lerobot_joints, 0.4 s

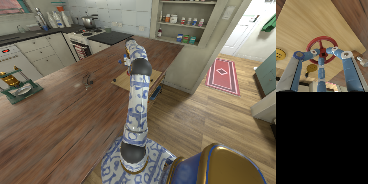R joints 70 39 28 61 -19 73 34, 408 -488 83, 11 -14 -98, 18 -97 16, 20, tips 0 -15 146, 19 11 146, -16 7 146. Torso joints 421. Base. Head -58 46. Camera -17 82 557, 37 -59 -72, -84 -53 0
{"j1.pos": 69.7, "j2.pos": 38.8, "j3.pos": 28.2, "j4.pos": 61.5, "j5.pos": -18.8, "j6.pos": 73.4, "j7.pos": 34.5, "grip.pos": 14, "thumb_x.pos": 0.0, "thumb_y.pos": -14.8, "thumb_z.pos": 145.8, "index_x.pos": 18.6, "index_y.pos": 11.3, "index_z.pos": 146.3, "middle_x.pos": -16.2, "middle_y.pos": 7.4, "middle_z.pos": 146.4, "t1.pos": 420.9, "forward.pos": 0.0, "left.pos": 0.0, "turn_left.pos": 0.0, "pan.pos": -57.7, "tilt.pos": 45.9}

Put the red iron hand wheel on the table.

{"j1.pos": 68.5, "j2.pos": 38.0, "j3.pos": 28.3, "j4.pos": 60.1, "j5.pos": -18.5, "j6.pos": 75.6, "j7.pos": 35.0, "grip.pos": 4, "thumb_x.pos": 0.0, "thumb_y.pos": 1.0, "thumb_z.pos": 137.9, "index_x.pos": -4.2, "index_y.pos": -2.0, "index_z.pos": 133.3, "middle_x.pos": 5.8, "middle_y.pos": -1.6, "middle_z.pos": 133.4, "t1.pos": 421.1, "forward.pos": 0.2, "left.pos": 0.0, "turn_left.pos": 0.0, "pan.pos": -57.6, "tilt.pos": 45.9}
